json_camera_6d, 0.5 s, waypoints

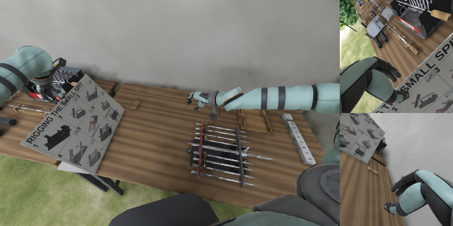R 106 -35 641, -25 43 87, -66 -73 18, 26, tips 13 20 104, 18 59 106, 3 59 106. L -476 -56 591, 25 66 71, 96 -8 -27, 32, tips 13 -17 105, 18 -61 105, 3 -62 105. Base. Camera 681, 1 -66 -75
{"right": {"position": [0.106, -0.035, 0.641], "rotation": [-0.711, 0.526, -0.466, -0.658, -0.731, 0.180], "gripper": 0.026, "thumb": [0.013, 0.020, 0.104], "index": [0.018, 0.059, 0.106], "middle": [0.003, 0.059, 0.106]}, "left": {"position": [-0.476, -0.056, 0.591], "rotation": [0.121, -0.746, 0.655, 0.961, -0.078, -0.266], "gripper": 0.032, "thumb": [0.013, -0.017, 0.105], "index": [0.018, -0.061, 0.105], "middle": [0.003, -0.062, 0.105]}, "base": [0.000, 0.000, 0.000]}

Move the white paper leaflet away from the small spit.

{"right": {"position": [0.106, -0.035, 0.641], "rotation": [-0.711, 0.526, -0.466, -0.659, -0.731, 0.180], "gripper": 0.027, "thumb": [0.013, 0.020, 0.104], "index": [0.018, 0.059, 0.106], "middle": [0.003, 0.060, 0.105]}, "left": {"position": [-0.472, -0.044, 0.603], "rotation": [0.121, -0.746, 0.655, 0.961, -0.078, -0.266], "gripper": 0.032, "thumb": [0.013, -0.017, 0.105], "index": [0.018, -0.061, 0.105], "middle": [0.003, -0.061, 0.105]}, "base": [0.000, 0.000, 0.000]}
